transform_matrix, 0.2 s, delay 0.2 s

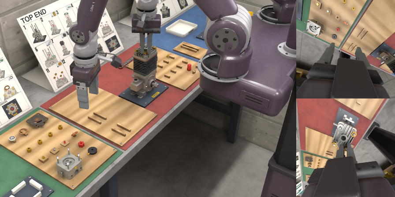R 425 18 1065, 0 0 -100, -82 -57 0, 12. L 422 318 1034, 0 0 -100, 34 -94 0, 68. Base. Camera -291 1036 1771, 46 -66 -59, -82 -58 2
right matrix: 0.567 -0.824 -0.002 0.425 -0.824 -0.567 0.000 0.018 -0.001 0.001 -1.000 1.065; gripper: 0.012
left matrix: 0.939 0.345 0.003 0.422 0.345 -0.939 0.001 0.318 0.003 0.000 -1.000 1.034; gripper: 0.068
base: 0.000 0.000 0.000

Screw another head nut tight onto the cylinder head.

right matrix: -0.304 -0.953 -0.003 0.419 -0.953 0.304 0.001 0.018 0.000 0.003 -1.000 1.064; gripper: 0.000
left matrix: 0.939 0.345 0.002 0.422 0.345 -0.939 0.001 0.318 0.003 0.000 -1.000 1.034
